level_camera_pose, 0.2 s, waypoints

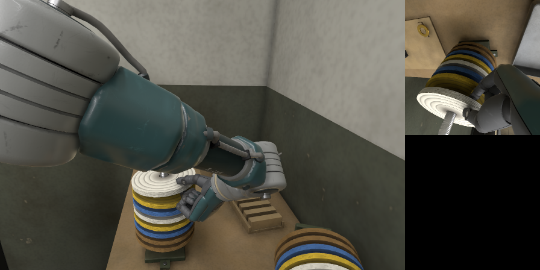R -35 310 491, -75 7 66, 5 100 -5, 0, tips 15 37 124, 16 58 125, 6 45 62, -10 42 56, -22 42 51. Base. Camera 527, 1 36 93, 100 -4 0
R491577373425507566505600495000t500500500i500500500m500500500r500500500l500500500 B500500500

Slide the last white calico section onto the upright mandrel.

Rt499500500i500499500m500500501l501499501
